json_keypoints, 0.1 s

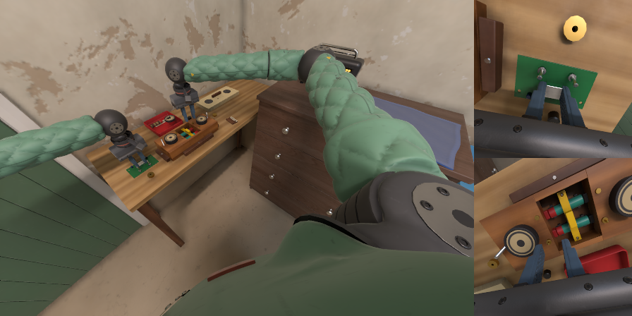R 807 -147 99, 0 0 -100, -21 98 0, 29. L 707 121 16, 0 0 -100, -38 93 0, 23. Base. Head -28 49. Camera 133 -37 545, 57 -32 -76, -48 -88 1
{"right": {"points": [807.1, -146.8, 218.6, 812.1, -170.9, 98.6, 802.1, -123.2, 98.5]}, "left": {"points": [706.7, 120.9, 136.1, 698.5, 140.5, 16.1, 714.7, 100.9, 16.2]}, "base": [0.0, 0.0, 0.000], "head": [-0.497, 0.848]}

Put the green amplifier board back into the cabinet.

{"right": {"points": [844.4, -180.9, 222.0, 844.6, -205.5, 102.1, 843.6, -156.7, 102.0]}, "left": {"points": [707.5, 119.9, 146.1, 703.4, 129.1, 26.1, 711.2, 110.3, 26.1]}}
